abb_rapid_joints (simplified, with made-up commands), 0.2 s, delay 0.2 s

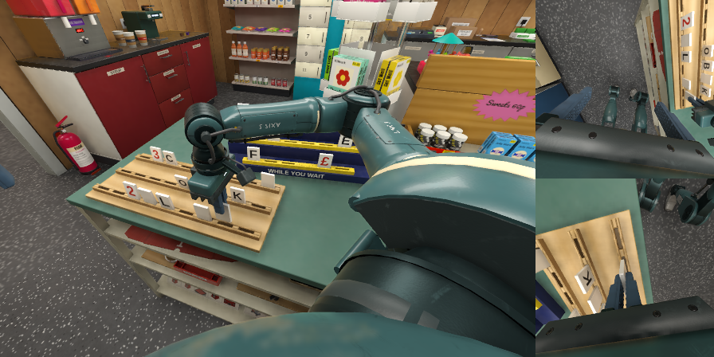R joints 84 52 -84 117 -93 92 -144, 405 -201 95, 1 0 -100, -47 88 0, 6. L joints 125 28 -100 89 -60 97 -120, 448 106 307, 0 0 -100, 0 -100 0, 110. Torso joints 336. Base. Head -43 41. Camera 91 -57 472, 55 -51 -66, -68 -73 0
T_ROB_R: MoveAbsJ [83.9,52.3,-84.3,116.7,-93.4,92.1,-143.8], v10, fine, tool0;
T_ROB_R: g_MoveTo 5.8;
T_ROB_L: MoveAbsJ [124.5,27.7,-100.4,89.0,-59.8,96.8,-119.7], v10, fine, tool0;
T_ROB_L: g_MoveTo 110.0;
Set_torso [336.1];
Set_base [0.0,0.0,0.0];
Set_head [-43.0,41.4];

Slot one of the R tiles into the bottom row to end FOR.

T_ROB_R: MoveAbsJ [88.6,57.6,-80.3,114.9,-87.6,97.8,-127.0], v200, fine, tool0;
T_ROB_R: g_MoveTo 0.0;
T_ROB_L: MoveAbsJ [124.4,27.7,-100.4,89.2,-60.0,96.6,-119.6], v10, fine, tool0;
Set_torso [337.9];
Set_base [0.2,0.1,0.0];
